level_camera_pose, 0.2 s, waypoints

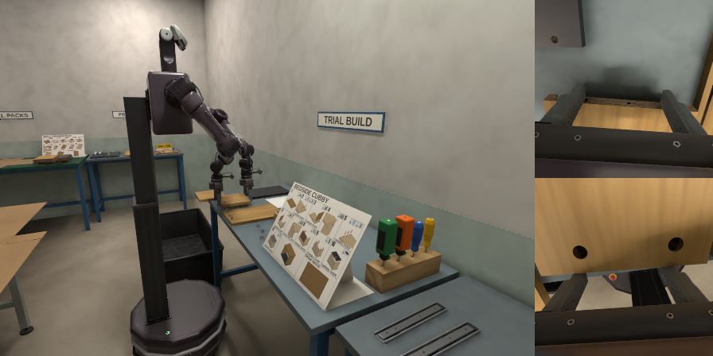R -295 519 1521, -3 100 -1, 36 0 -93, 90. L -119 515 1588, 4 100 1, 36 0 -93, 90. Base. Camera 556, 0 24 97, 100 0 0
R426630630497600499536500407090 L470629647504600501536500407090 B500500500

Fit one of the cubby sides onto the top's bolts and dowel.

R430627630499600500543501410090 L467627647501600500541500409090
